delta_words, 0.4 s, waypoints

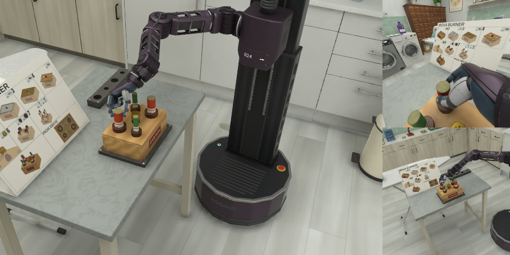R -207 843 1106, 2 72 -70, -100 2 0, 17, tips 13 18 104, 12 58 105, 6 37 53, -8 34 48, -18 34 44. Base. Camera 996, 3 63 78, 100 -5 0

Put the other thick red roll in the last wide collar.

R right 1 up 33 away 11 open 20t500487500i500515500m500500504r500500504l501499504 B500500500
